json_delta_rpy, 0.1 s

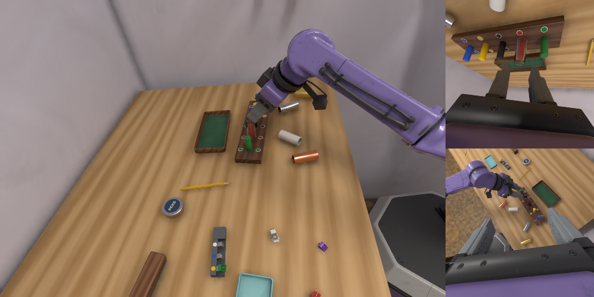R 514 -253 415, 40 55 -73, 79 -61 -3, 94. L 640 -58 118, 46 -37 -80, 62 78 0, 35. Camera 681 490 512, 9 -73 -67, -99 3 -17

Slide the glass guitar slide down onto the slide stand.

{"left": {"position": {"x": -6.9, "y": 5.3, "z": 12.9}}}
